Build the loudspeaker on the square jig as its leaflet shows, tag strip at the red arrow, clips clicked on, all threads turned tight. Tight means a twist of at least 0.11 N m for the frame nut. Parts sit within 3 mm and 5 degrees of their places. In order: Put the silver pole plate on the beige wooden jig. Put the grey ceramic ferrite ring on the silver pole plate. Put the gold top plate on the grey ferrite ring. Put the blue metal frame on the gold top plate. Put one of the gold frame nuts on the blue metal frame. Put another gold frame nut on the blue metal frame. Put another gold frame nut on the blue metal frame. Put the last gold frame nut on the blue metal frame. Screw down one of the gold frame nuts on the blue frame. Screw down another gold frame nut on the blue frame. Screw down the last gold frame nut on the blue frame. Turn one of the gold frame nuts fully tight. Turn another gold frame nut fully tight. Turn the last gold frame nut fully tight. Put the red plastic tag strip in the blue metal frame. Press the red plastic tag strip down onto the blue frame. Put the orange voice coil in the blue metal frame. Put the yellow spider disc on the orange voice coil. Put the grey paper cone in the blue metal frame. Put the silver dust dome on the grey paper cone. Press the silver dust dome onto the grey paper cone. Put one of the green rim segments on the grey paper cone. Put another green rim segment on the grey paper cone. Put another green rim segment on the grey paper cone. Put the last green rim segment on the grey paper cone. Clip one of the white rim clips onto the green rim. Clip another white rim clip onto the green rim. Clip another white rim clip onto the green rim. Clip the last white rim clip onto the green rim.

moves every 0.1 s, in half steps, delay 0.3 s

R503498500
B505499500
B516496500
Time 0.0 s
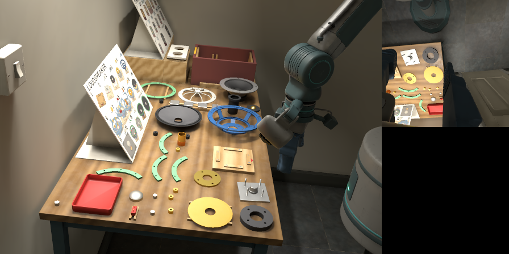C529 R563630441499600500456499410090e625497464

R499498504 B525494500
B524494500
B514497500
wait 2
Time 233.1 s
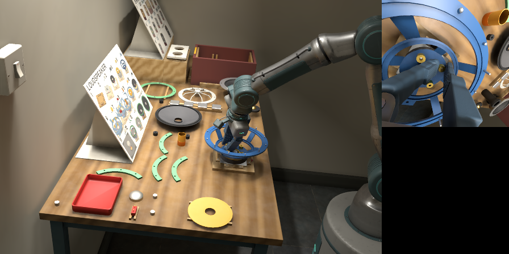C529 R543678546491594534474465590015e623564497

hold
R503498500
R503490500
R504480495
R505472491500496500500
R503472492500474500500
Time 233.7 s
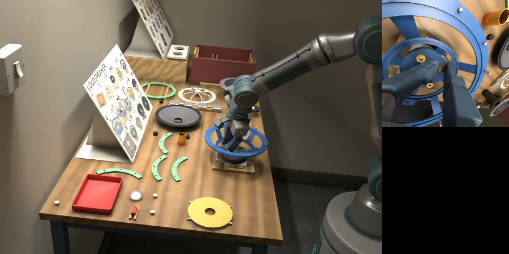C529 R543678546491594533474465590017e623564497

R501478496500448500500
R500488497499430502500
R500494497499424502500
R500496497499422502500
R500496497499424502500
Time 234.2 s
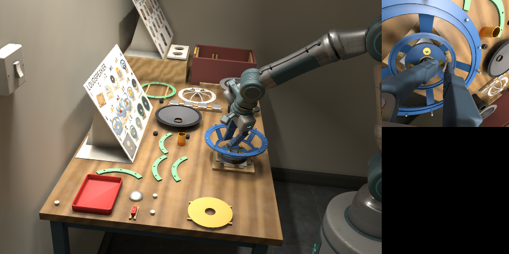C529 R543672544483594530452465580017e629562495

R500498497499426502500
R500496497500428500500
R500496497500452500500
R501498498499480502500
hold
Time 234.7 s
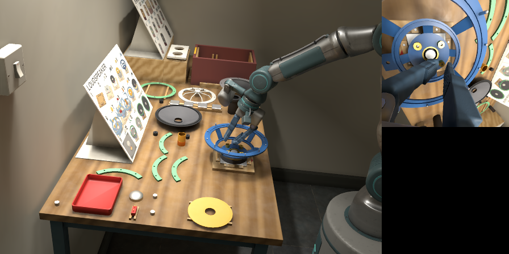C529 R543672544467594511411465530017e634560497

hold
R497510498
R491522498501500498500
R493522499
R497514500
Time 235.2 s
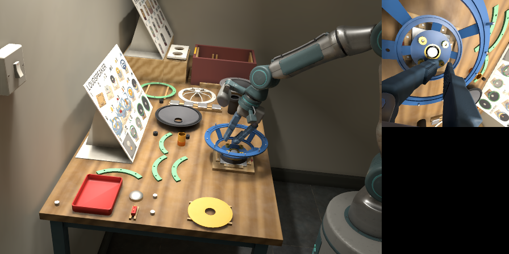C529 R543672544465594506408465517017e634561498

R500510500
R498510499
R498508499
R500506500
R500504500
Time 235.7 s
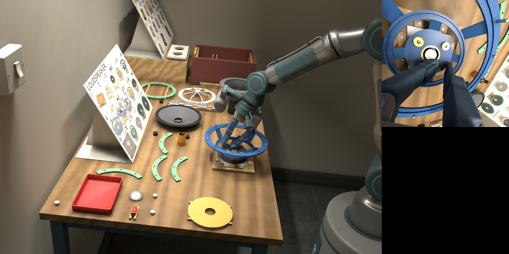C529 R541677544466594506408466516017e630562500

R500504500500500500484
R504508498
R510510497
R508510499
hold
hold
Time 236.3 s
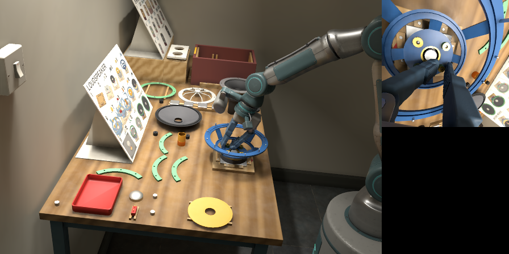C529 R541678544467594506407466516015e629562501

R508510499500514500500
R508510499500530500500
R510512500500538497500
R508512499500538497500
R508512499498538499500
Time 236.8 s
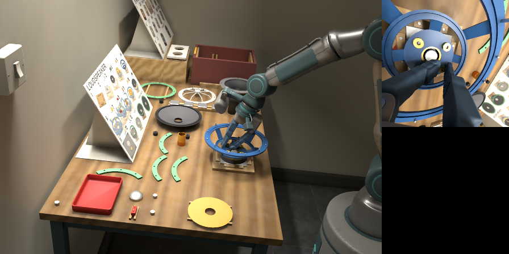C529 R541678544465593508409464520013e630562500

R508512499498540499500
R508512499498540499500
R508512499500538497500
R508512499500538497500
R508512499498538499500
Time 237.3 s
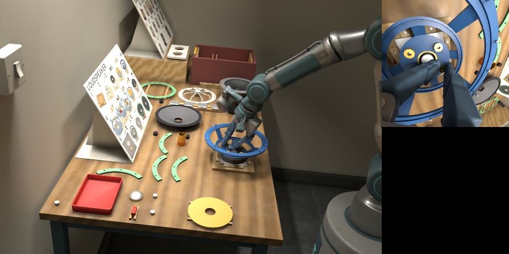C529 R541678545470593519421464550013e630562498

R508510499498538499500
R508510499498538499500
R510510497501540498500
R510510497501540498500
R508512496498540499500
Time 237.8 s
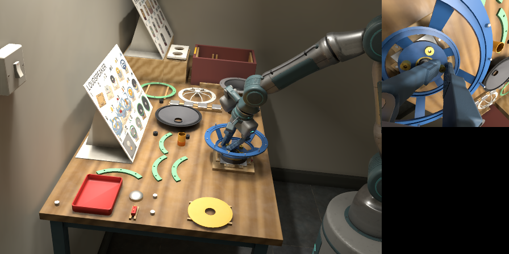C529 R542678545478593528442464574013e627562497

R508512496498536499500
R508512496498522499500
hold
hold
R504506498500502497510
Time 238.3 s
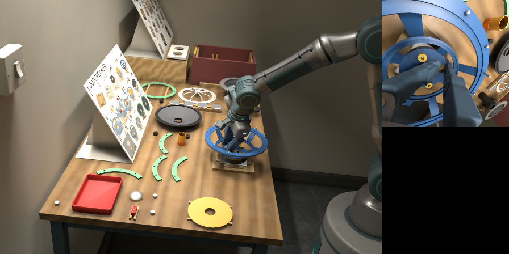C529 R543678546489593534471464589013e623564497

R503502500500502497504
R503500500
hold
hold
hold
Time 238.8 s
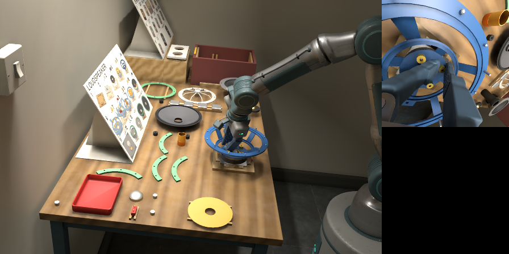C529 R543678546490593535474464590016e623564497

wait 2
R501498498
R501490498
R504480495
R503470492500496500500
R503472492499474502500
R502478494499448502500
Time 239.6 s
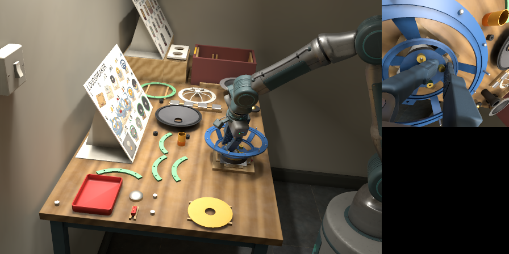C529 R543677546491594534474465590017e623564497

R501488496500430500500
R498494499500424500500
R498498499497424500500
R500496497497424500500
R500496497499426502500
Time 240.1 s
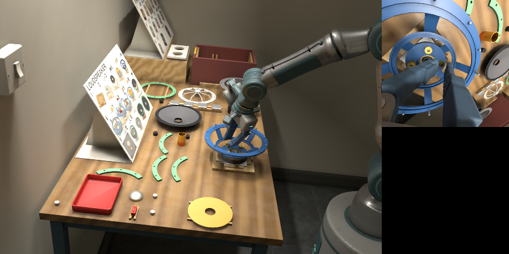C529 R543672544480594529446465576017e631561495

R501496496499428502500
R501498498499450502500
R501498498
hold
hold
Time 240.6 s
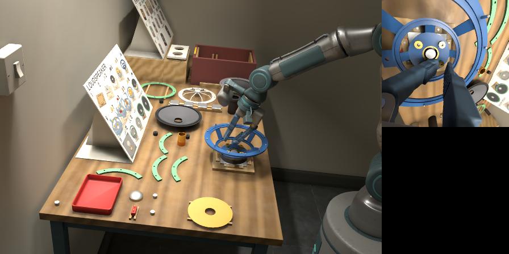C529 R543672544467594509409465524017e634561498

R497510500
R493522502
R494524501
R497514500
R498510499
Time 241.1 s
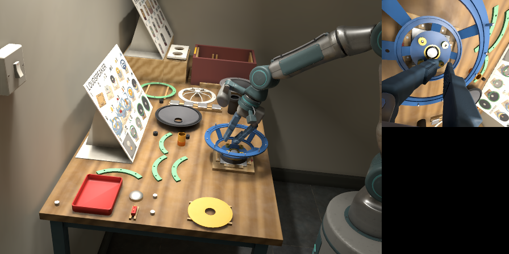C529 R542672544466594506408465516017e633561499

R497510500
R498508499
R500506500
hold
R501504498500500500484
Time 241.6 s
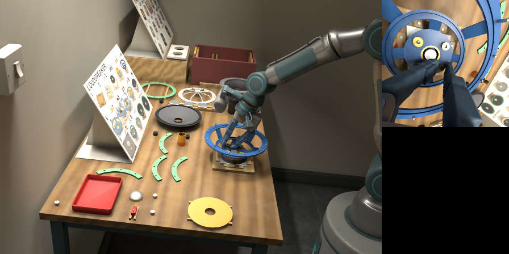C529 R541678544466594506408465517017e630562501

R504508498
R510512497
hold
hold
R507510498
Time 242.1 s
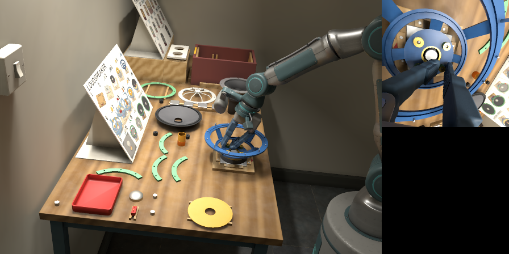C529 R541678544466594506408465517014e629562501

hold
hold
R508510499501514498500
R508510499501530498500
R508510499498538499500
R508512499498538499500
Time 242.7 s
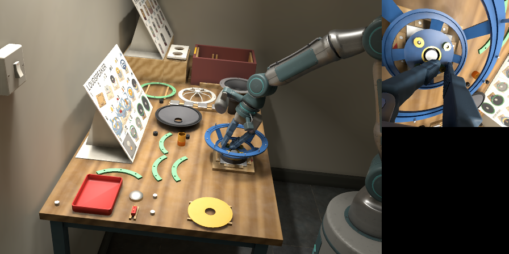C529 R541678544465593506408464517013e630562501

R508512499498538499500
R508512499500538497500
R508512499500538497500
R508512499498540499500
R508510499498540499500
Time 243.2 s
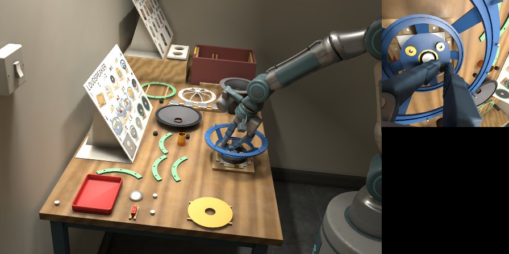C529 R541678545468593517418464544013e630562498

R508510499500538497500
R508510499500538497500
R508510499500538500500
R508510499500538500500
R507510498498540499500
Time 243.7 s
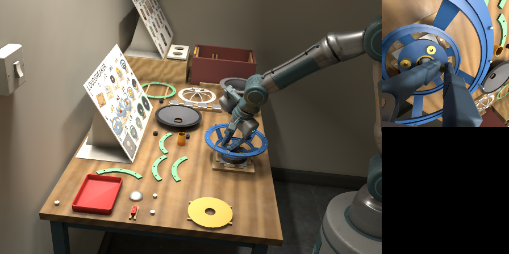C529 R542678545476593527438464569013e628562497

R507510498498540499500
R507510498500536500500
R507510498500522500500
hold
hold
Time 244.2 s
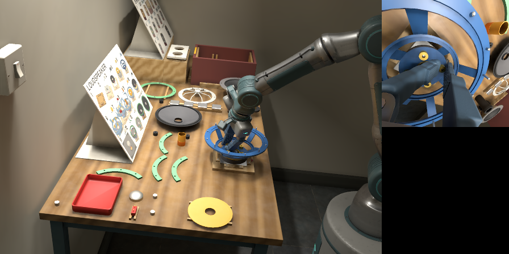C529 R543678546487593533465464587013e624563497

R504506498500502497510
R503502500500502497504
R502500501498502499500
hold
hold
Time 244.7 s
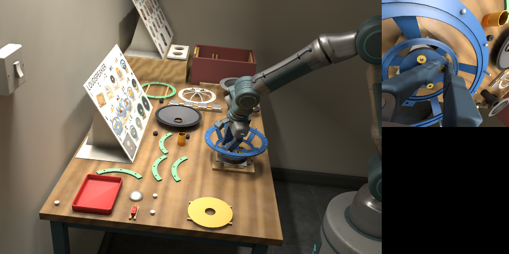C529 R543678546490593535474464589013e623564497

hold
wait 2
R503496500
R503490500
R502480497
R503472492500496500500
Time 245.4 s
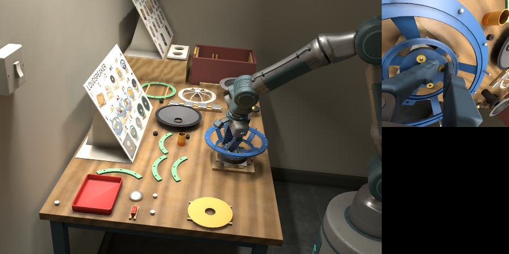C529 R543678546491594534474465590016e623564497

R503472492500474500500
R501478493500452500500
R501488496499434502500
R500494497499424502500
R500496500499424502500
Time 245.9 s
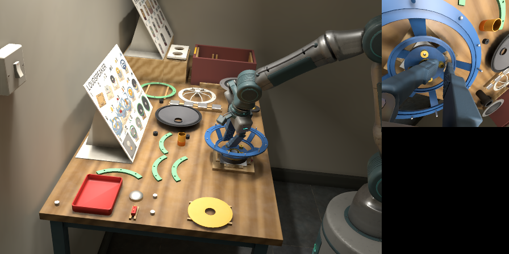C529 R543673545487594533463465586017e627562496

R498496499500426500500
R500498497498426499500
R499496494497424500500
R501496496499424502500
R502496497499426502500
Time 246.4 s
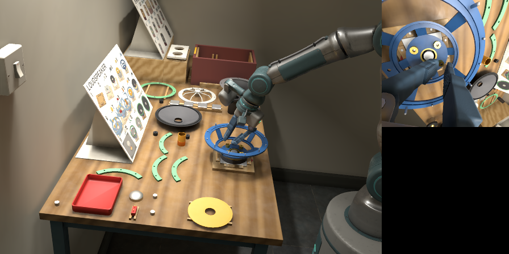C529 R543672544470594517417465543017e634560496

R502498497499448502500
R500498497499476502500
hold
hold
R498512499501502498500
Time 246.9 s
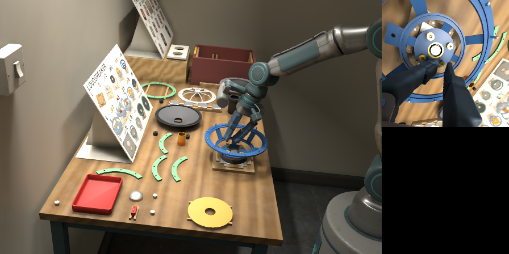C529 R543672544465594496407465491017e633561501

R496524499
R493522499
R498514499
R498510499
R498510499
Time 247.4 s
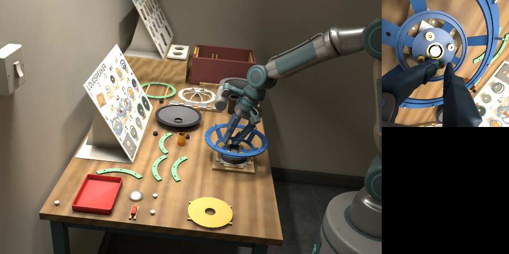C529 R542675544466594497407466490017e631562502

R497508498
R500506497
R501504498
R501504498499500502484
R506508499
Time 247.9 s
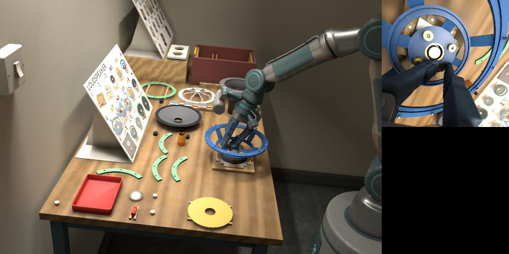C529 R541678544466594497407466490016e628563503

R510512500
hold
R508510499
R508510499501500498500
hold
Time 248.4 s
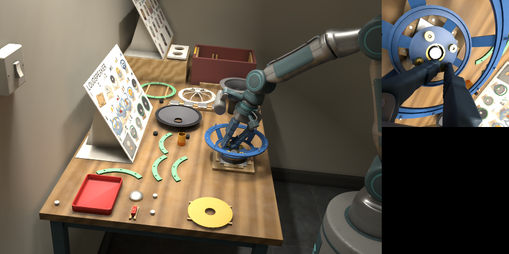C529 R541678544465594497407465490013e628563503

hold
R508510499498516499500
R507512501498530499500
R507512501500538497500
R509512502500540497500
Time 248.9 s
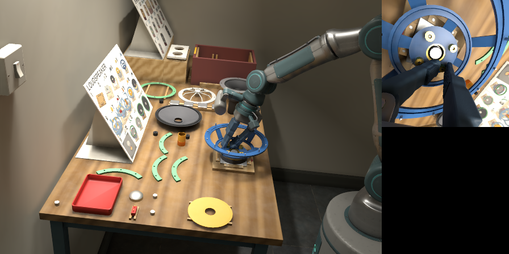C529 R541678544464593498407464491013e629563503

R507512501498538499500
R508512499498538499500
R510512500500538500500
R510512500501538498500
R508512499500538497500
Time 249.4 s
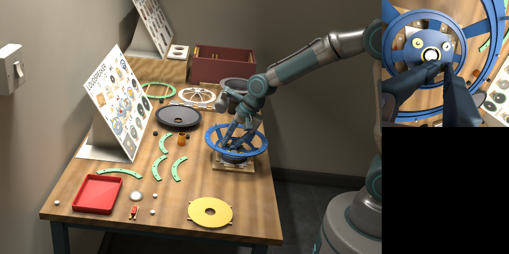C529 R541678544466593509409464523013e630562500

R508512499498540499500
R508512499498540499500
R508512499498538499500
R508512499498538499500
R508512499498538499500
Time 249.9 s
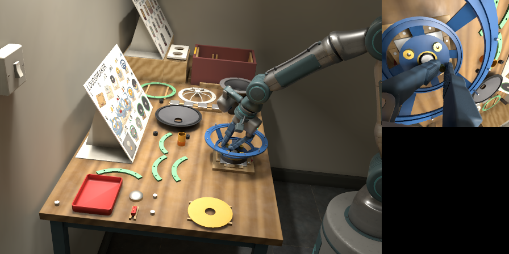C529 R542678545470593521423464552013e630562498

R508512499500540497500
R508512499500540497500
R508512499498538499500
R508512499500538500500
R508512499500540500500
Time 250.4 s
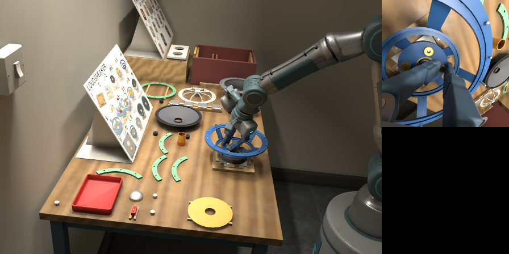C529 R542678545479593529446464576013e627562497

R508512499500536497500
R507512498500524497500
hold
hold
R504506498498500499510
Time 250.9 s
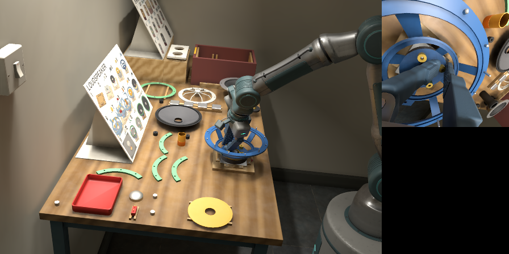C529 R543678546490593534472464589013e623564497

R504502501498500499503
hold
R503502500
hold
hold
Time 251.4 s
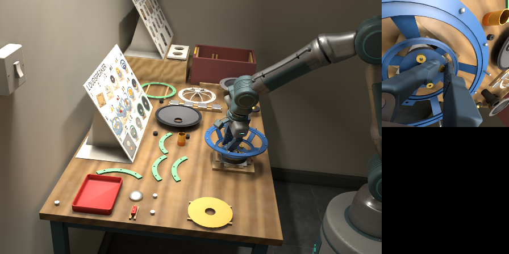C529 R543678546491594534474465590014e623564497

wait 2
R503496500
R504490498
R504478495
R503470492502496501500
R503472492500472500500
R502480494500446500500
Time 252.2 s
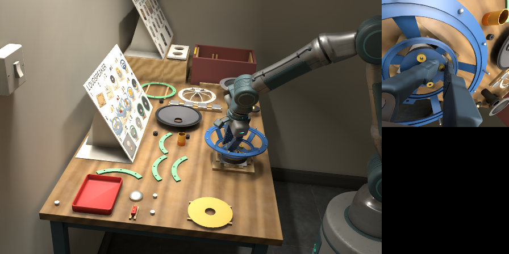C529 R543677546491594534474465590016e623564497

R500488497499430502503
R498494499497424500500
R498496499497424500500
R498496499499430502500
R501496498502454501500
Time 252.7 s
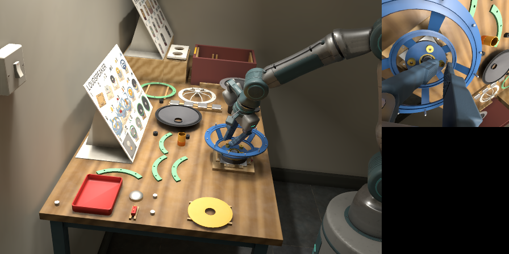C529 R543672544478594527440465572016e631561495

hold
R501498498500496500500
hold
hold
hold
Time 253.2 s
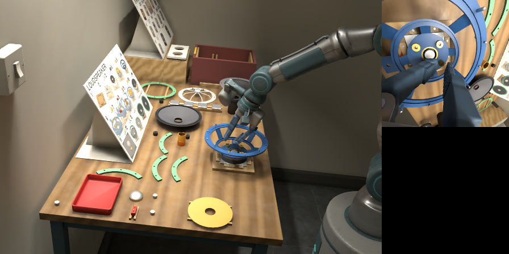C529 R543672544469594516416465541019e634560496

R497510500499500502497
R494522501
R494522501
R497514500
R497510500500500500500
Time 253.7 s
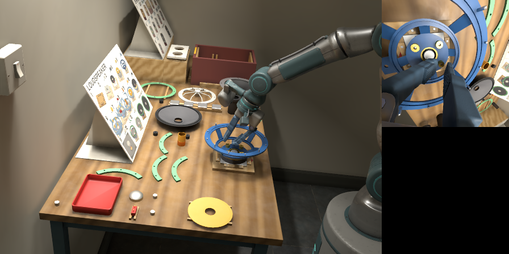C529 R542673544468594515416465541018e633561497

R497508500
R497508500
R500508500
hold
R500504500500500500484
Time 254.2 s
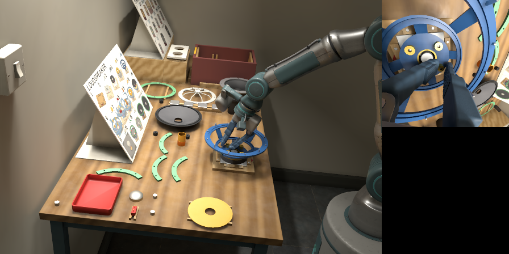C529 R541678545468594515416465541016e630562499

R504508498
R508510496
R508510496
hold
hold
R508512496498508499500
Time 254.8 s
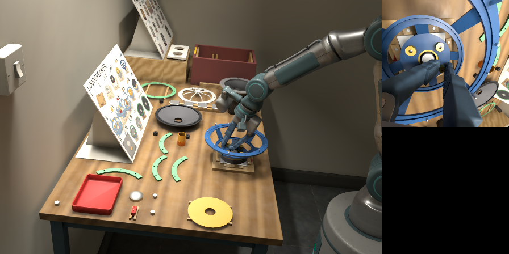C529 R541678545469594515416465541013e630562499

R510512497498516499500
R510512497498518499500
R508512496498516499500
R508514496498514499500
R508514496498512499500
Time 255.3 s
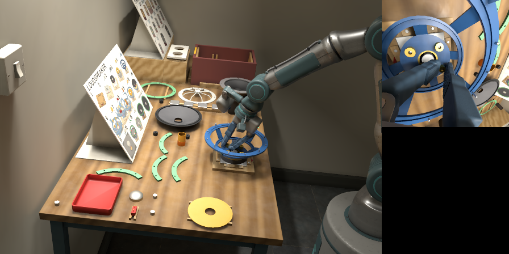C529 R541678545469593517418464545013e630562498

R508514496500510497500
R509514495498508499500
hold
hold
R509514495498506496500
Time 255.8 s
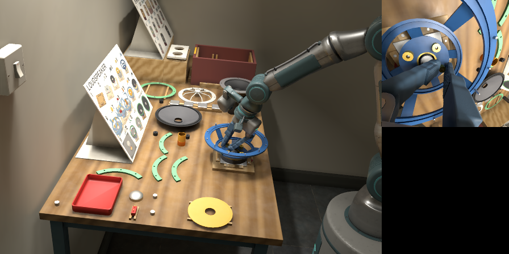C529 R542678545471593521423464553013e629562498

R509514495498508496500
R508514496498508499500
R508514496498508499500
R508514496498508499500
R509514495498508499500
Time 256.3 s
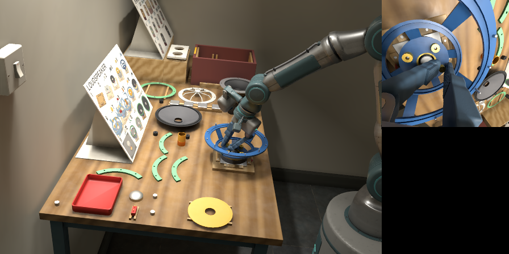C529 R542678545471593521425464556013e629562498

hold
hold
R509514495500504497500
R508514496500508497500
R509514495498510499500
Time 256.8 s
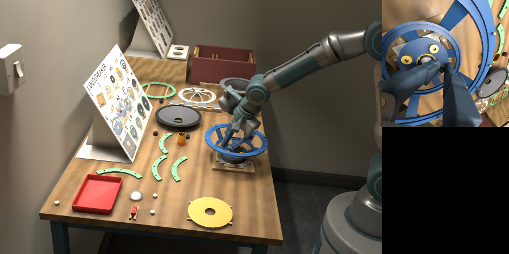C529 R542678545472593523428464560013e629562497

R509514495498508499500
R509514495497508498500
hold
R508514496500504497500
hold
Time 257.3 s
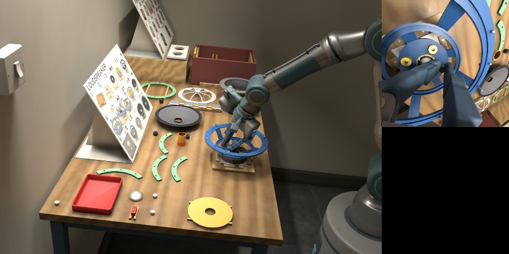C529 R542678545473593524431464563013e629562497

hold
R505506496498502499510
R503502500498502499503
R503500500498500499500
hold
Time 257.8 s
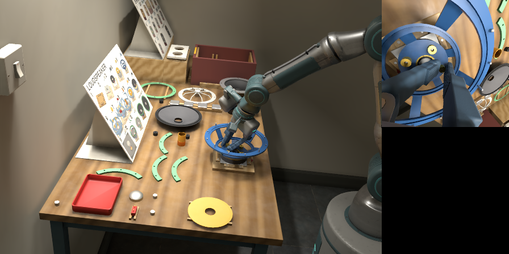C529 R542678545474593525433464565013e629562497

hold
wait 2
R503496500
R504490498
R505478496
R506468495
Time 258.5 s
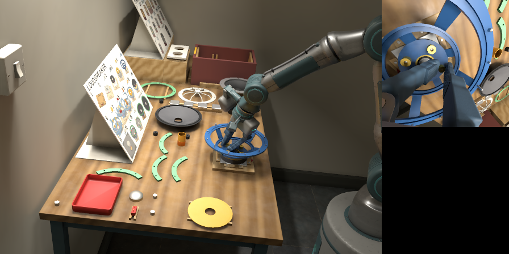C529 R542678545474594524433465565015e628562497

R501460498
R498456503
R498470503
hold
hold
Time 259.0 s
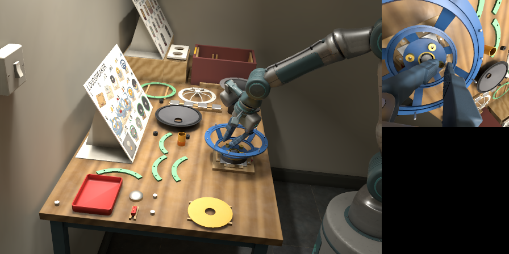C529 R542672545475594524433465565016e632561496

hold
R488476483500496500525
R470454467500492500500
R454446449499488502500
R444452439497484500500
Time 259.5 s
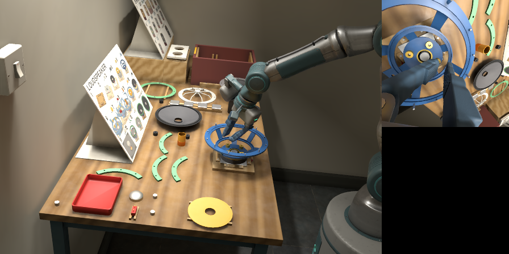C529 R542668545475594524432465565016e633561495

R436464430497482500500
R432478424497482500500
R429490422494480501500
R429496422494480501500
R431500423496480502500
